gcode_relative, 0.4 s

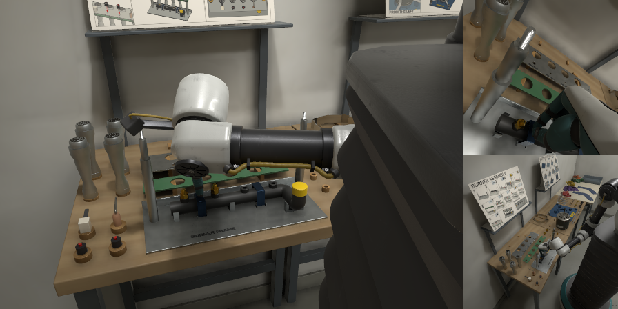R 335 -375 57, 0 0 -100, 23 -97 0, 0, tips 15 42 124, 17 52 126, 7 45 63, -10 43 56, -22 42 51. Base. Camera 191 156 393, 13 -89 -44, -99 -14 -2

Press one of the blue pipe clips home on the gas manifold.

G91 G1 X-0.3 Y0.3 Z-5.3
